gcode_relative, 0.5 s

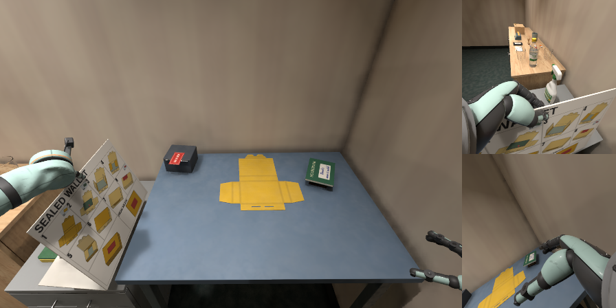R 409 -276 1030, 59 76 -26, 80 -60 5, 81, tips 13 -10 103, 18 89 104, 3 90 105. L 527 592 966, 73 0 -69, 25 -93 26, 0, tips 12 -33 104, 17 -42 105, 1 -42 105. Base. Head 12 31. Camera 130 20 1416, 79 18 -59, 20 -98 -2

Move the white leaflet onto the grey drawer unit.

T2 G91 G1 X-5.9 Y-5.7 Z-71.2
T2 M100 (thumb) -0.8 -0.9 -1.0
